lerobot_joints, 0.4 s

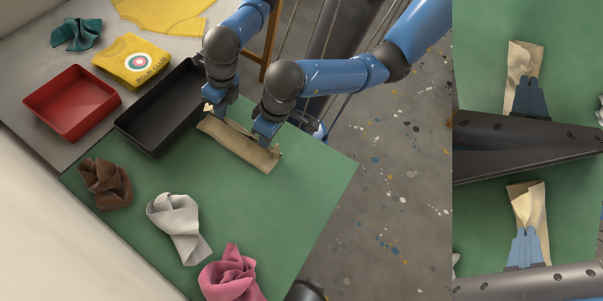R joints -17 0 111 -1 -109 -74, 420 -115 907, 3 0 -100, -100 -1 -3, 2. L joints -28 5 105 -1 -109 -62, 422 37 907, 3 0 -100, 100 0 3, 2. Torso joints 748. Base. Camera 763 158 1503, -38 -28 -88, -60 80 1
{"right_j1.pos": -16.8, "right_j2.pos": 0.2, "right_j3.pos": 111.1, "right_j4.pos": -0.6, "right_j5.pos": -109.4, "right_j6.pos": -73.9, "right_grip.pos": 2, "left_j1.pos": -28.1, "left_j2.pos": 5.1, "left_j3.pos": 105.3, "left_j4.pos": -1.0, "left_j5.pos": -108.7, "left_j6.pos": -62.1, "left_grip.pos": 2, "t1.pos": 747.8, "forward.pos": 0.0, "left.pos": 0.0, "turn_left.pos": 0.0}

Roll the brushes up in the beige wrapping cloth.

{"right_j1.pos": -13.7, "right_j2.pos": 11.3, "right_j3.pos": 92.2, "right_j4.pos": 1.8, "right_j5.pos": -112.0, "right_j6.pos": -76.2, "right_grip.pos": 4, "left_j1.pos": -23.3, "left_j2.pos": 15.7, "left_j3.pos": 86.2, "left_j4.pos": 3.7, "left_j5.pos": -110.0, "left_j6.pos": -65.6, "left_grip.pos": 3, "t1.pos": 747.8, "forward.pos": 0.2, "left.pos": 0.0, "turn_left.pos": 0.0}
